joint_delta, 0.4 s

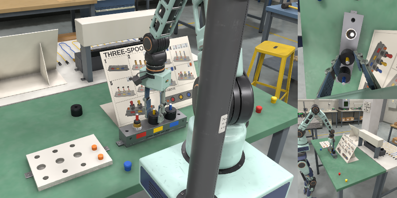R joints 25 31 15 123 -17 28 -110, 419 -83 84, -1 -1 -100, 92 40 -1, 44. Torso joints 444. Base. Camera -368 431 695, 73 -46 -50, -52 -86 2

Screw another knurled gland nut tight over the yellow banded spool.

R403491384500645491884490 B500500500
